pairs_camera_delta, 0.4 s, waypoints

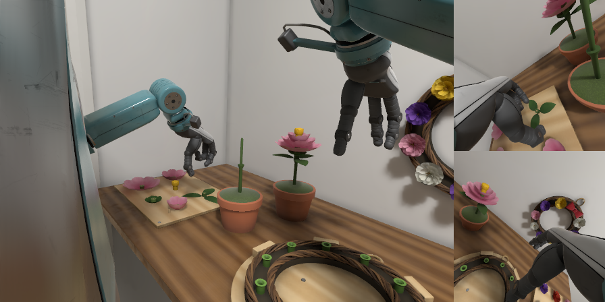R 207 -12 425, -3 97 23, 82 -11 56, 96, tips 15 -12 123, 21 106 124, 4 106 125. L -70 50 752, -3 97 23, -56 17 -81, 33, tips 16 -9 120, 17 -69 108, 6 -44 74. Base. Camera 327, 3 -97 -23

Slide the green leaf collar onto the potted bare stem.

R: position x=+0 y=+0 z=+0 | L: position x=+3 y=+40 z=+70 rotation rx=+0.3 ry=-9.2 rz=-2.5 grip=-17 thumb thumb_x=+2 thumb_y=-17 thumb_z=-13 index index_x=+1 index_y=+5 index_z=-1 middle middle_x=+0 middle_y=+1 middle_z=-1
